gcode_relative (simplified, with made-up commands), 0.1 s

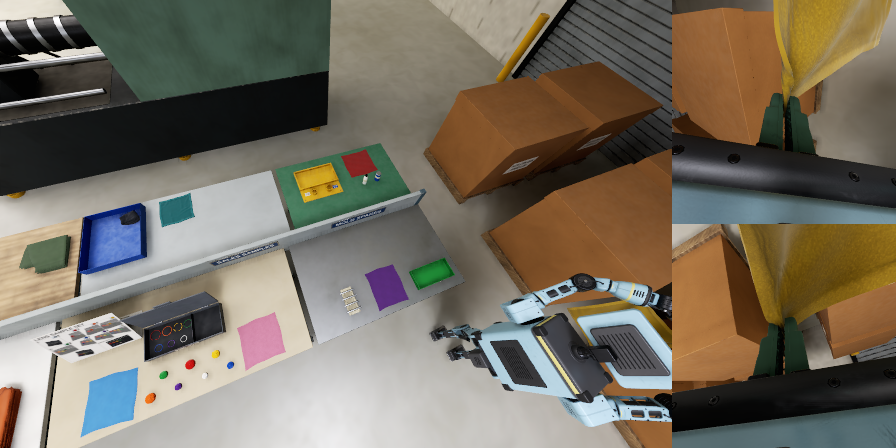R 629 -185 571, 62 1 -78, 14 98 11, 4. L 627 64 569, 61 -1 -79, -76 26 -60, 5. Base. Camera -1182 534 1829, 20 40 -90, 94 -35 6

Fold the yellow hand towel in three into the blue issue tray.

T1 G91 G1 X0.0 Y0.0 Z0.0 A0.0 B0.0 C0.0 S6.1
T2 G91 G1 X0.0 Y0.0 Z0.0 A0.0 B0.0 C0.0 S6.2
M100 (base) 9.4 -0.1 1.0
